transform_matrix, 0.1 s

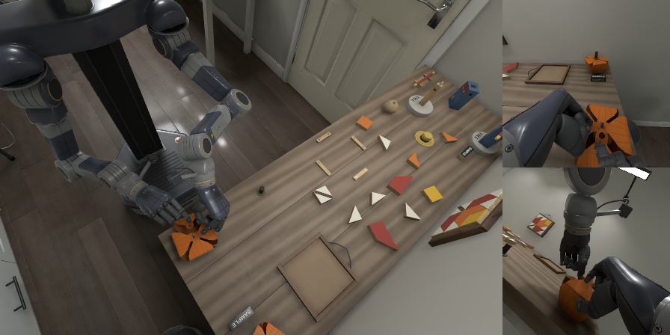R 584 -56 69, 75 28 -60, 56 21 80, 22, tips 15 21 124, 15 72 125, 6 44 74, -10 40 66, -21 39 59. L 648 -29 73, 21 -54 -82, -94 -35 0, 0, tips 21 -44 80, 17 -47 124, 6 -43 75, -10 -40 66, -22 -38 60. Base. Camera 839 -81 802, -33 34 -88, 59 80 8
right matrix: -0.355 0.562 0.747 0.584 0.935 0.212 0.285 -0.056 0.002 0.800 -0.601 0.069; gripper: 0.022; thumb: 0.015 0.021 0.124; index: 0.015 0.072 0.125; middle: 0.006 0.044 0.074; ring: -0.010 0.040 0.066; little: -0.021 0.039 0.059
left matrix: 0.285 -0.936 0.205 0.648 -0.765 -0.351 -0.540 -0.029 0.577 -0.003 -0.816 0.073; gripper: 0.000; thumb: 0.021 -0.044 0.080; index: 0.017 -0.047 0.124; middle: 0.006 -0.043 0.075; ring: -0.010 -0.040 0.066; little: -0.022 -0.038 0.060
base: 0.000 0.000 0.000

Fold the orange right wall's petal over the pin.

right matrix: -0.347 0.564 0.749 0.594 0.938 0.207 0.278 -0.059 0.002 0.799 -0.601 0.076; gripper: 0.021; thumb: 0.016 0.021 0.124
left matrix: 0.286 -0.936 0.204 0.649 -0.765 -0.351 -0.539 -0.030 0.577 -0.002 -0.817 0.072; thumb: 0.022 -0.044 0.080; index: 0.016 -0.050 0.125; little: -0.022 -0.038 0.059
